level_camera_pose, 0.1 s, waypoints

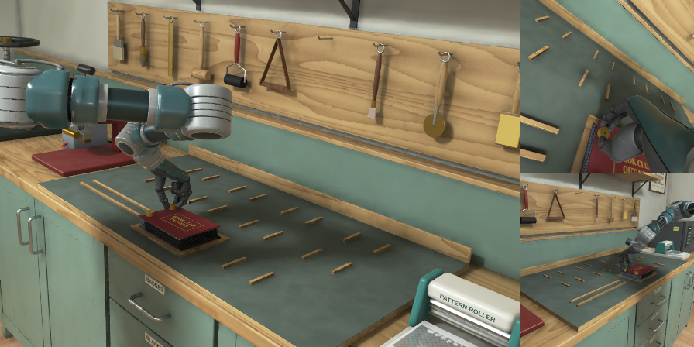R -198 543 1366, 1 100 2, 83 -2 56, 13, tips 15 35 123, 24 62 126, 7 63 125, -10 43 56, -22 42 51. Base. Camera 612, 2 31 95, 100 -6 0
R450636592501600502583498556013t500500500i500500500m500500500r500500500l500500500 B500500500

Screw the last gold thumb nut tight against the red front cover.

R450636592502600500600498490000t503510497i498493498m500494498l501499501
